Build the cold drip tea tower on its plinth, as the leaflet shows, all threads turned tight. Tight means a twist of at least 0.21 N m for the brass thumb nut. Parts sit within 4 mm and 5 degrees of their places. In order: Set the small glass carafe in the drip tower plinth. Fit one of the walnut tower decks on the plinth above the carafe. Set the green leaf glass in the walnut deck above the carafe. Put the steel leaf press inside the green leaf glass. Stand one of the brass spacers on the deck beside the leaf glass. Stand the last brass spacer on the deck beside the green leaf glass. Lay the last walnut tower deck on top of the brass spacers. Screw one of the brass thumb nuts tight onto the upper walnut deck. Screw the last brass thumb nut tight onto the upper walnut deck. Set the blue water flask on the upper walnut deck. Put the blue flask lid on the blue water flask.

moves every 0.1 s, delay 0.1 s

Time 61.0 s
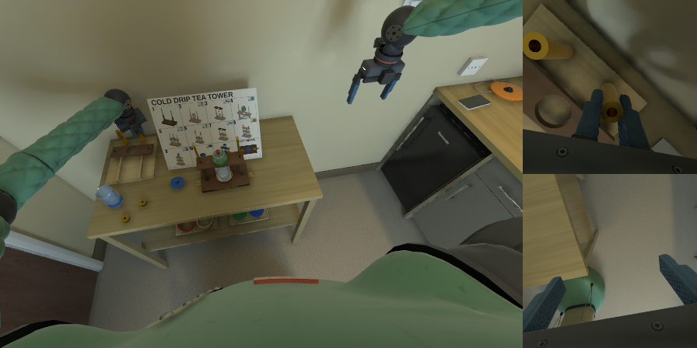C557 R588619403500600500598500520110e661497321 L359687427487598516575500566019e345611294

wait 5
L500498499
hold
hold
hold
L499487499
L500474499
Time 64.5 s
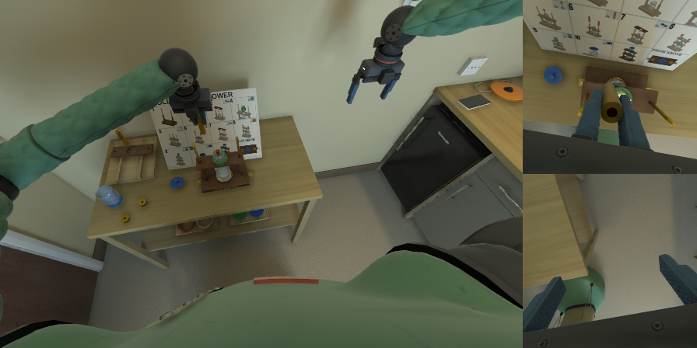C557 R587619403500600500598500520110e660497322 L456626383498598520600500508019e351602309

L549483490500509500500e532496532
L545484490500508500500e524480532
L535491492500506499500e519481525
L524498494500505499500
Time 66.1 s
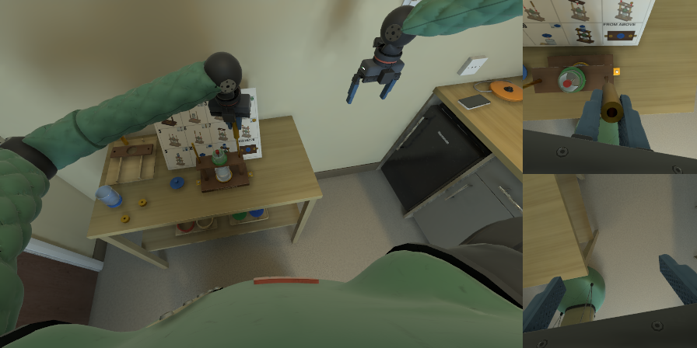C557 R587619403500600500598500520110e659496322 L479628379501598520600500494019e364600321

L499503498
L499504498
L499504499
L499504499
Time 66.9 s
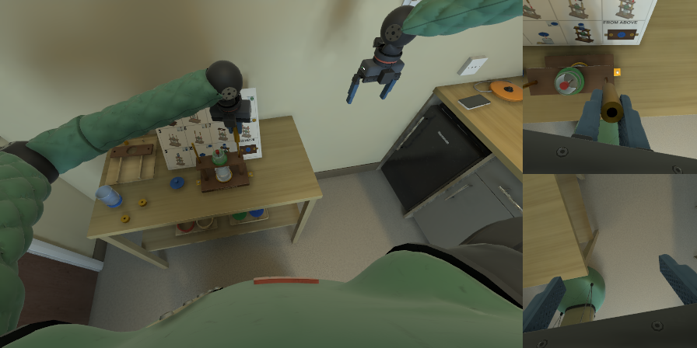C557 R587619403500600500598500520110e659497322 L479633379501598520600500494019e364602320

hold
hold
L499509498
L499520498
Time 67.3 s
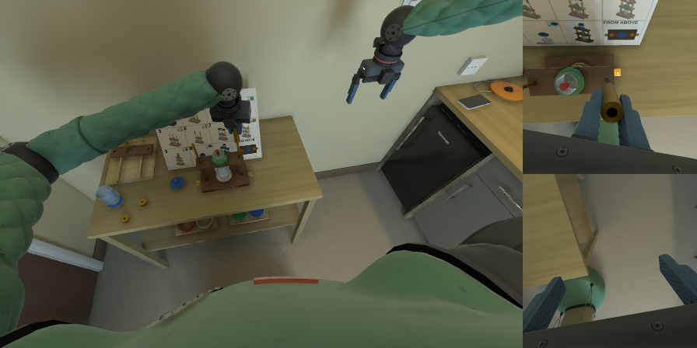C557 R587619403500600500598500520110e659497322 L479634379501598520600500494019e364603319

L499529499e502512495
L499532499e502513494
L499532498e503514493
L500527499e504512495
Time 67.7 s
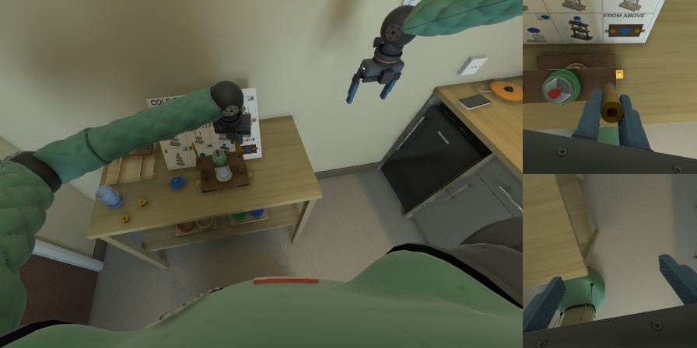C557 R587619403500600500598500520110e659497322 L479649379501598520600500494019e364609316

L500519499
L499511498
L499503498
hold
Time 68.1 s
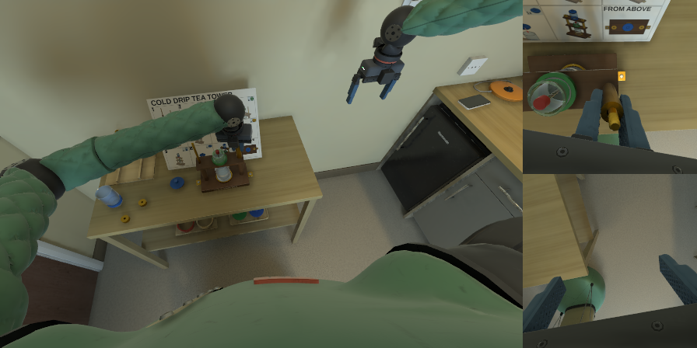C557 R587619403500600500598500520110e659497322 L479655379501598520600500494019e364611314

hold
L499499499500500500516
hold
hold
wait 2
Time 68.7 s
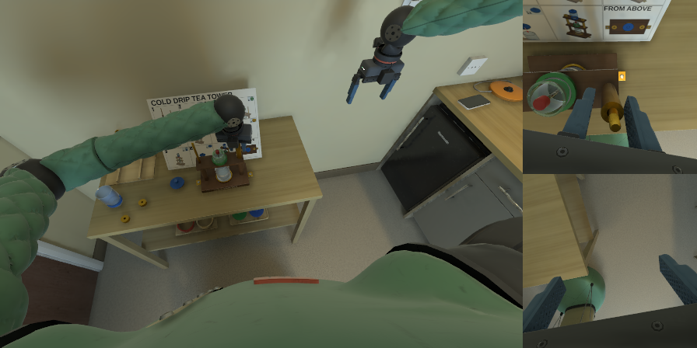C557 R587619403500600500598500520110e659497322 L479655379501598520600500494035e364611314

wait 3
L500488499
L500475499
L499461499
L497454499
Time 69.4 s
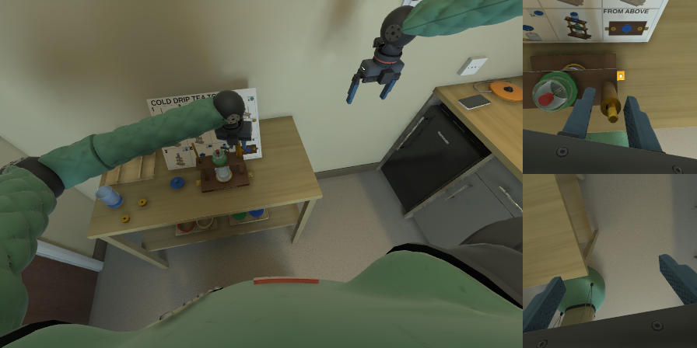C557 R587619403500600500598500520110e659497322 L479648379501598520600500494035e364608317

L492455498e495479509
L486462499
L478474499500498500500
L471485500500495500500
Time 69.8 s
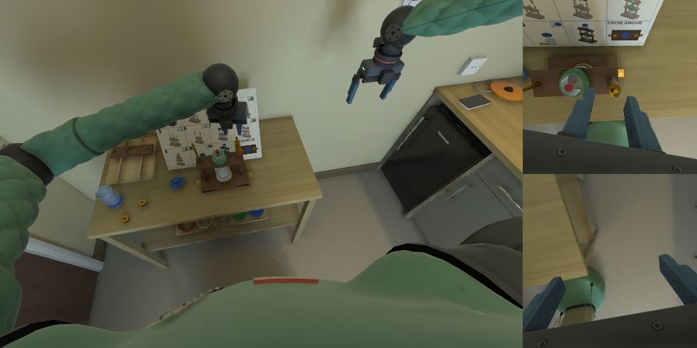C557 R587619403500600500598500520110e659497322 L475630379501598520600500494035e359600317

L461497500500493500500
L455507499500492500500
L450513499500492500500e471499471
L451516500500492500500e472498471
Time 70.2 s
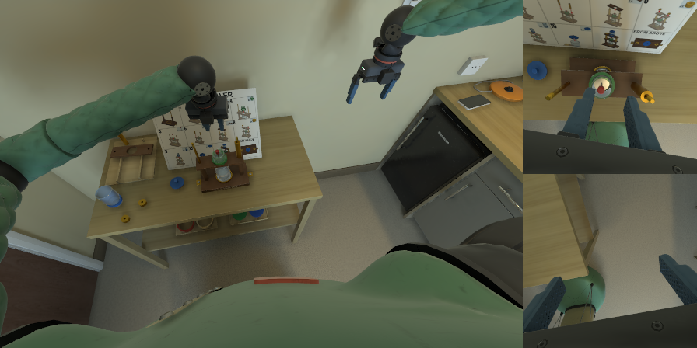C557 R587619403500600500598500520110e660497322 L458631379499598520600500505035e347599306

L449518500500492500500
L451517500500493500500
L450517502500493500500
L449517504500492500505
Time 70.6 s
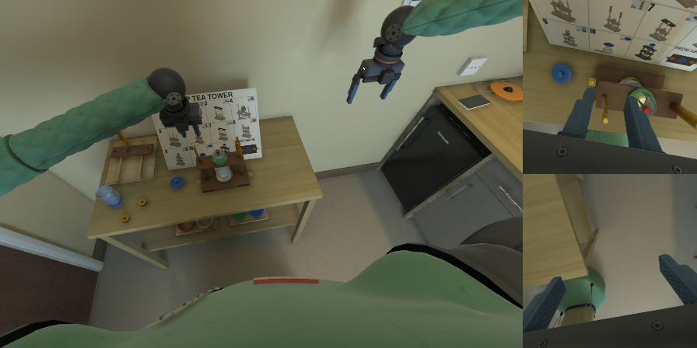C557 R587619403500600500598500520110e660497322 L436639380497598520599500516035e336598291

L450516507501492500500
L450516509501492500500e486496479
L452516511500492500500e490495485
L452515514500492501500e492497488
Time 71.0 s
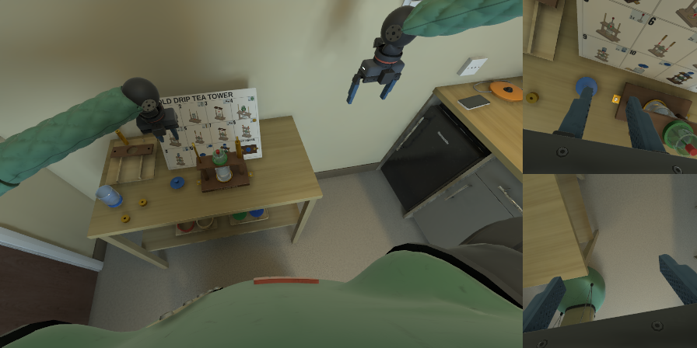C557 R588619403500600500598500520110e660497322 L414647384495598520596499528040e329596280

L454515516500492501500
L454515518500492500500
L454514521501493500500
L455513523501493500500
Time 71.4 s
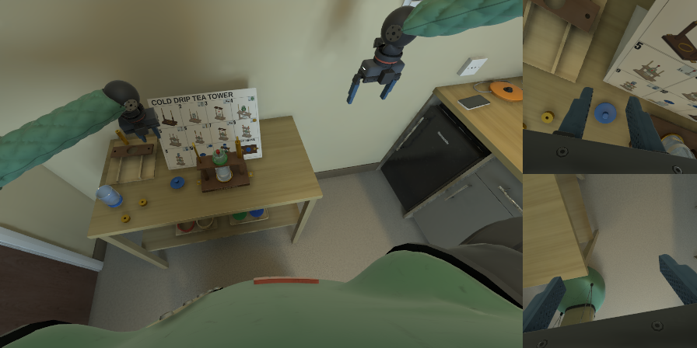C557 R588619403500600500598500520110e660497322 L393654392492598518592500540040e326596276

L456512523500492500500
L456513523500492500500e505501509
L457513523501493501500e506501511
L456512523501493501500e508503513
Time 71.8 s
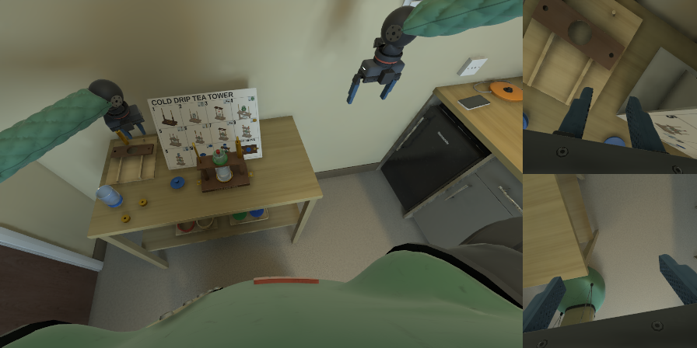C557 R588619403500600500598500520110e660497322 L374661403490598517586500550040e327596278

L455513523500492500500e510505515
L456513523500492500500e511505517
L457513523501493500500
L460512521501493501500
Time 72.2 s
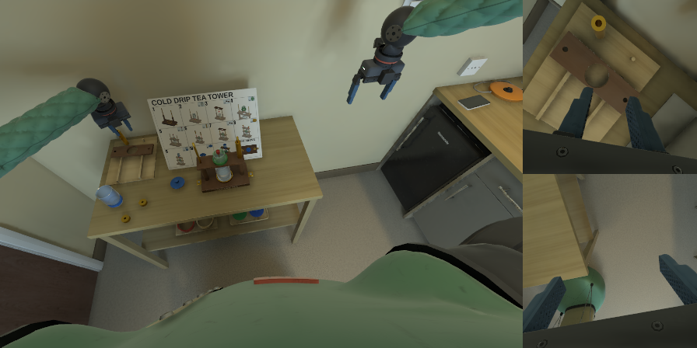C557 R588619403500600500598500520110e661497322 L354667413489598516580500560040e330597282

L468508516501494501500
L480505511501496500500
L489501505
hold
